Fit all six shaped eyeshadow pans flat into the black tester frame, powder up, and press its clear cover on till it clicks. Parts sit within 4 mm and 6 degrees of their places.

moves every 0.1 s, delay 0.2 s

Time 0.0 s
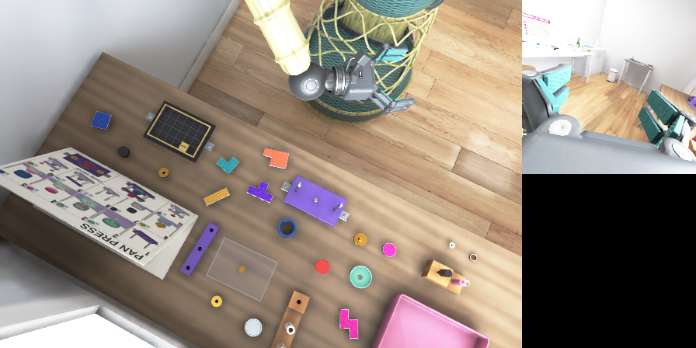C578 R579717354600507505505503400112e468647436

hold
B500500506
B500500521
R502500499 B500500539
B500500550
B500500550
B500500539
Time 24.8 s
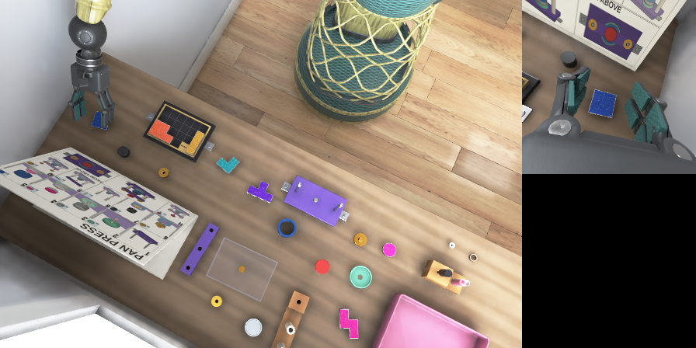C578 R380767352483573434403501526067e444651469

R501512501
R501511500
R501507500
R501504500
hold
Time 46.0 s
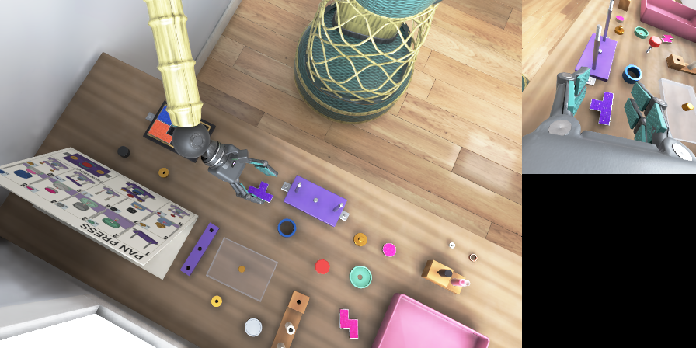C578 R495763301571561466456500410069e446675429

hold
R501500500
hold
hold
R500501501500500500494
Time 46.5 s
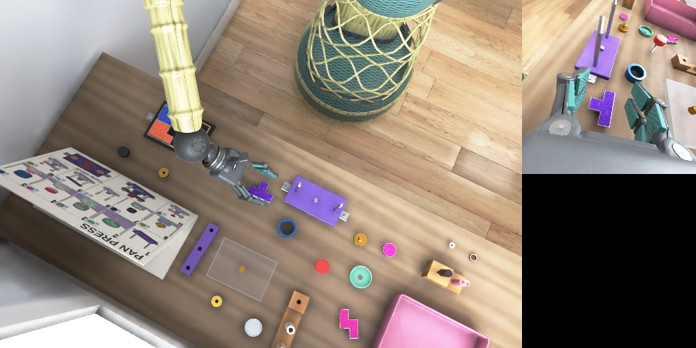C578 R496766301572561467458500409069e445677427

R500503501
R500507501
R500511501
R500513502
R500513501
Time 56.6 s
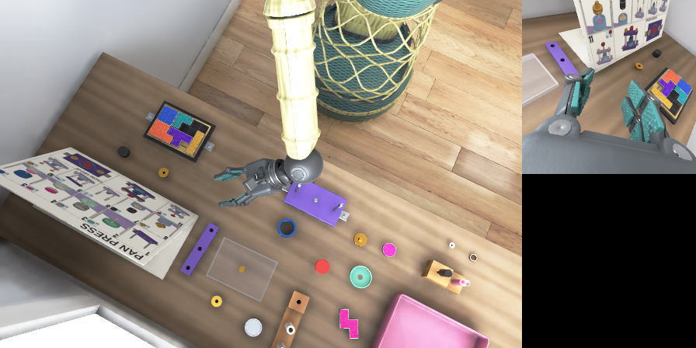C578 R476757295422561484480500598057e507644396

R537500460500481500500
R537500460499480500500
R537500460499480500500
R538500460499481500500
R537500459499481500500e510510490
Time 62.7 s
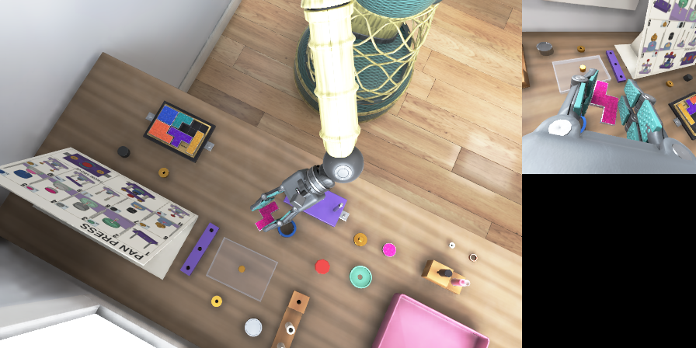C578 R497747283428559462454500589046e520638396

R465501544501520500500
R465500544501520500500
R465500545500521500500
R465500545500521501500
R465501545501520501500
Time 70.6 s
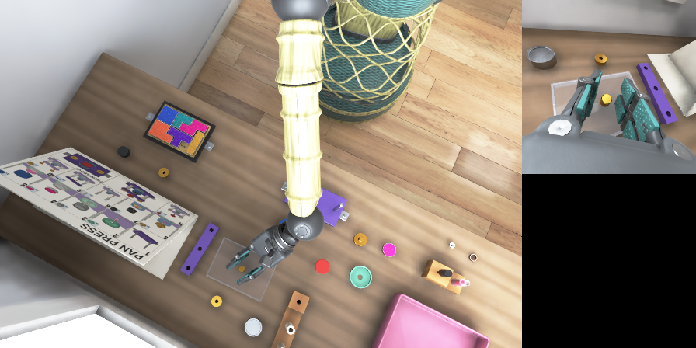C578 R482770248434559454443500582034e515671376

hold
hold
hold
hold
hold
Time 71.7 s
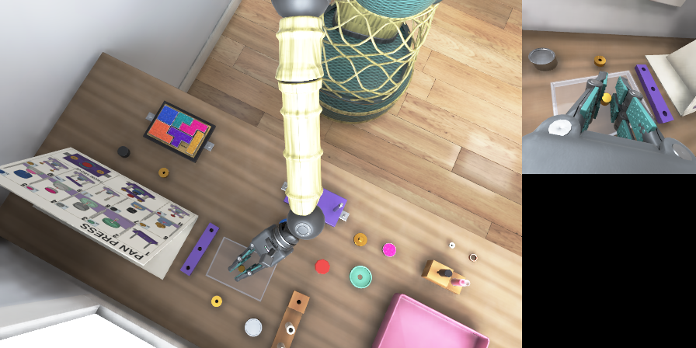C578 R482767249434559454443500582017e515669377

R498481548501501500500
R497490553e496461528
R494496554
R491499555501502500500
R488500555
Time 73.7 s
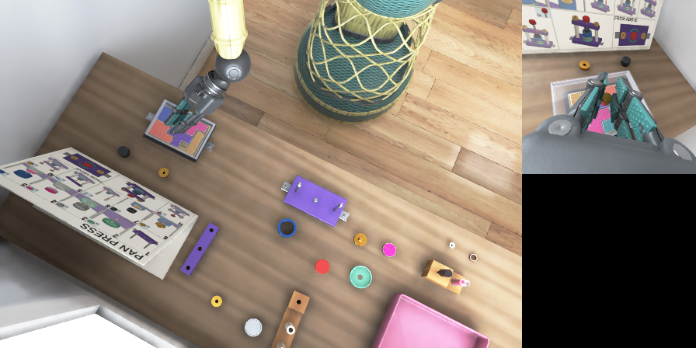C578 R439760344432559456446501584017e478628438

R500503501
hold
hold
hold
hold
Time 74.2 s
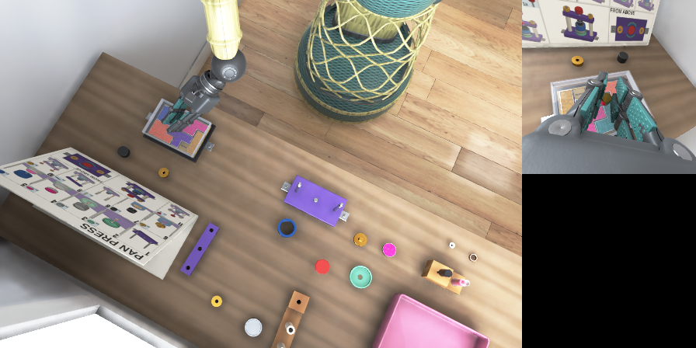C578 R437764345432559456446500584017e474631439

hold
R501500500
R502501500
R502502500
R501504500
R501506500
R501507500
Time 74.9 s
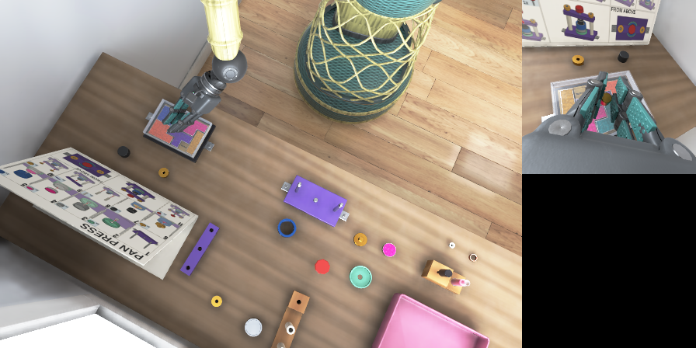C578 R437765345432559456446500584017e474631438

R501506500
R500505500
R500503500
hold
R500502500500501499500
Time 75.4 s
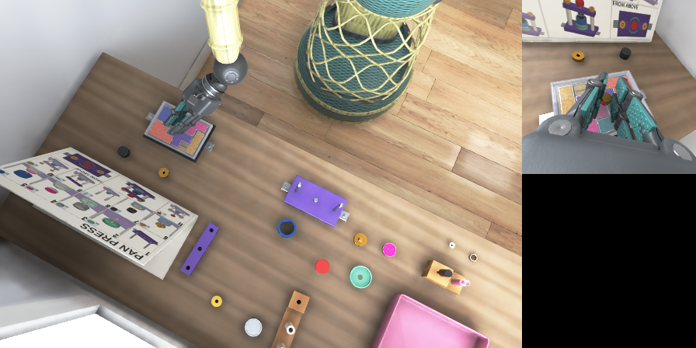C578 R437768345432559456446500584017e472633437

hold
hold
hold
R501500500
R501501500
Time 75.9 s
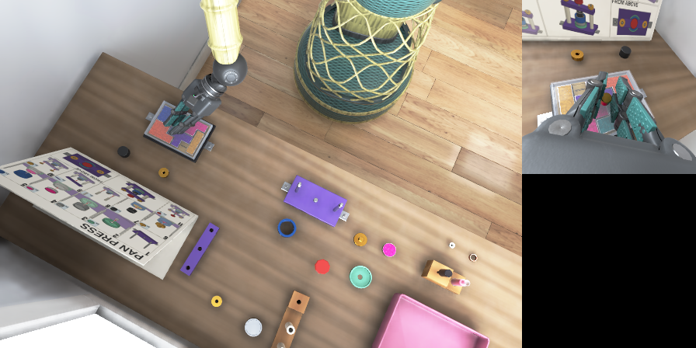C578 R437768345432559457446500584017e472634436

R501504500
R501507500
R501509499
R501511499
R501513499
hold
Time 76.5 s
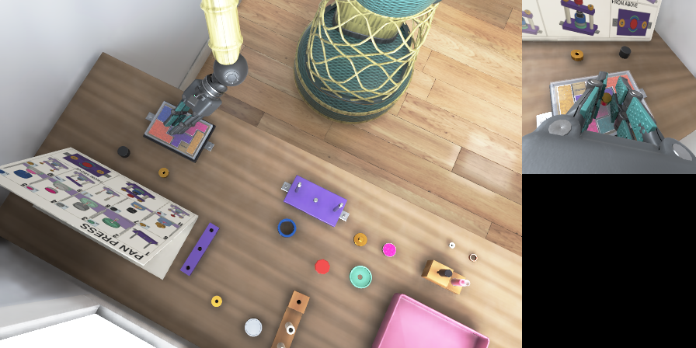C578 R437769345431558457447500585017e471635436

hold
R502512498
hold
hold
R501511498e500503497
R501509498
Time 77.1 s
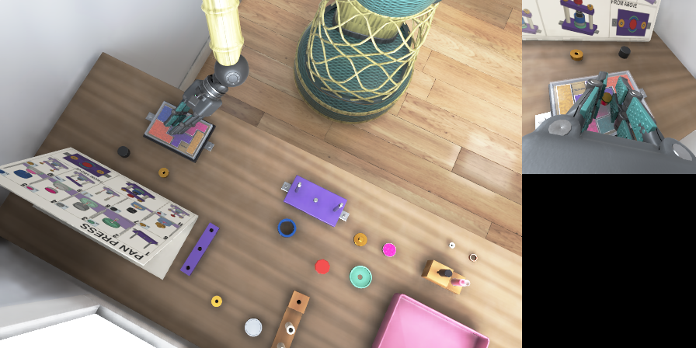C578 R437769345430557457447500585017e471635435

R502505498
R501501499
R501499499
R501498499
hold
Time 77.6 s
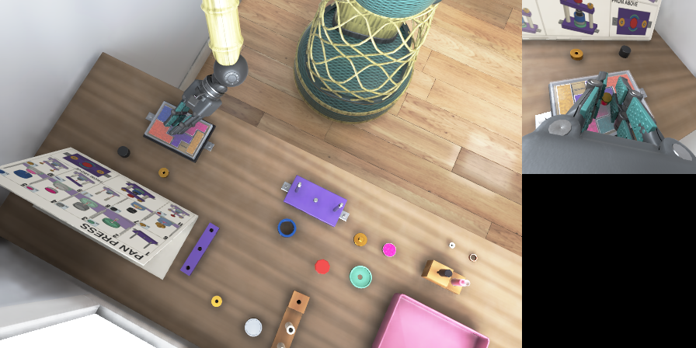C578 R437769345431559457447500585017e473634435

hold
R502498499500500500515
hold
hold
hold
R500497500500500500528
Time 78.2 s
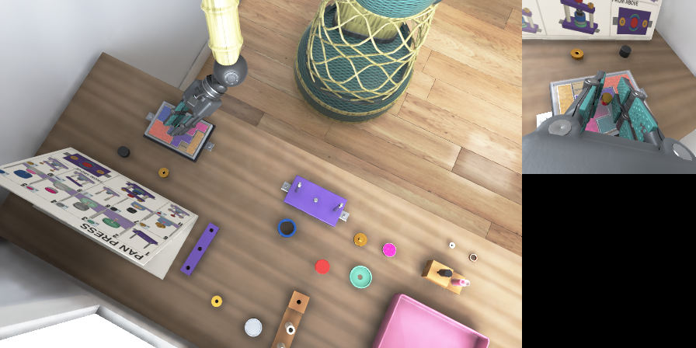C578 R437769345432559457447500585032e473634435

R500493500
R502484501
R506474503
R512465507e519474520
R520461513e525469524
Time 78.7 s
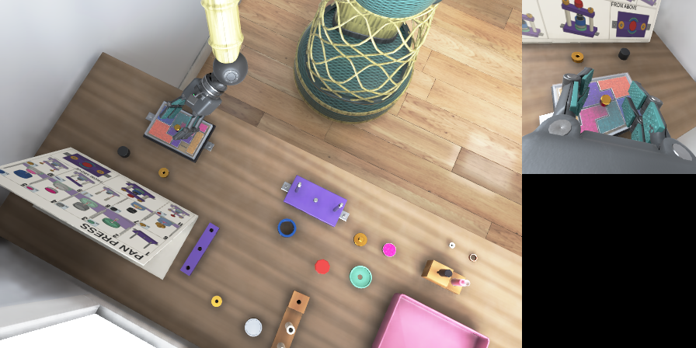C578 R437765345432559457447500585060e474632438

R525460516500500500500e528469526
R527462517e529471527
R522470514e526477523
R514481509e517486514
R507491504e509493506
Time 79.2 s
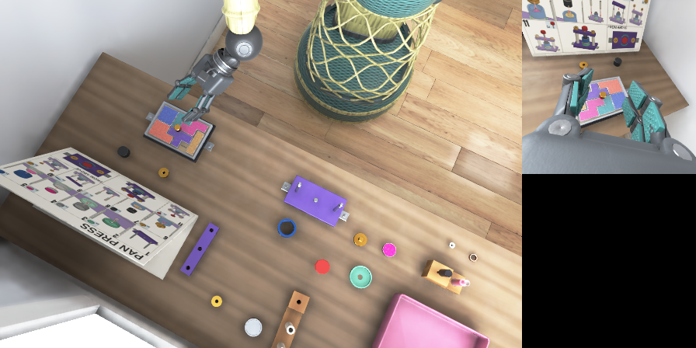C578 R448745352432559457446500584060e487616451

Re504497502
hold
hold
hold
hold
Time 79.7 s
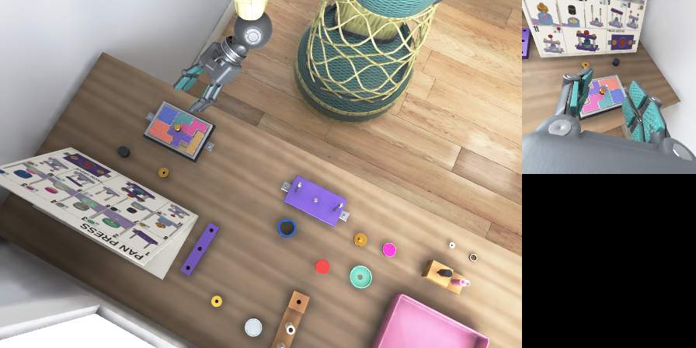C578 R452740354432559457447500585060e492612455

R501500500
hold
hold
hold
hold
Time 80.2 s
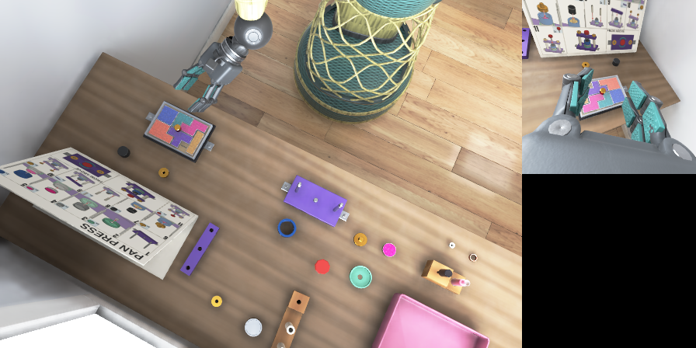C578 R452740354432559457447500585060e492612455

hold
hold
hold
hold
hold
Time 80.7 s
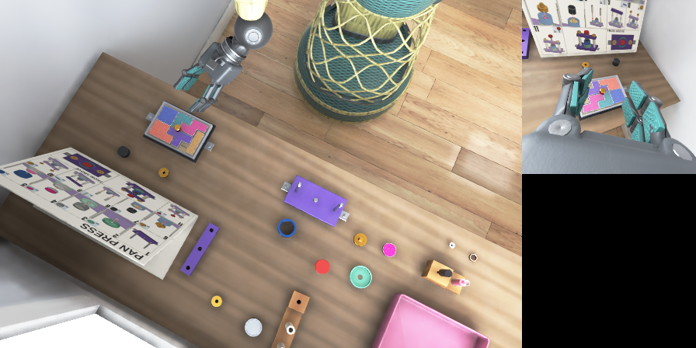C578 R452740354432559457447500585060e492612455

done
